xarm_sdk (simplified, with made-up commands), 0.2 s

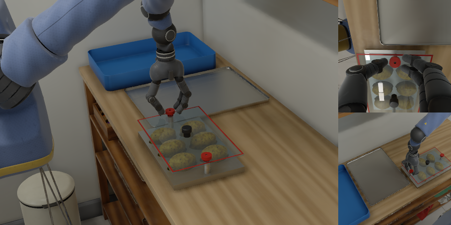R 570 -29 94, 0 0 -100, 100 -3 0, 35, tips 0 -29 177, 15 28 178, -15 28 178. Base. Camera 68 -1606 958, 27 84 -47, 94 -33 -6
arm.set_servo_cartesian([569.9, -29.4, 93.8, 179.9, -0.3, 88.2])
arm.set_gripper_position(193)
arm.move_thumb(0.0, -29.0, 176.7)
arm.move_index(15.2, 28.3, 177.9)
arm.move_middle(-15.2, 27.8, 177.9)
base.move(0.0, 0.0, 0.0)

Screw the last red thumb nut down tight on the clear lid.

arm.set_servo_cartesian([569.7, -29.3, 93.9, 179.9, -0.3, 88.2])
arm.set_gripper_position(184)
arm.move_thumb(0.0, -26.5, 176.7)
arm.move_index(15.2, 25.7, 177.9)
arm.move_middle(-15.2, 25.3, 177.9)
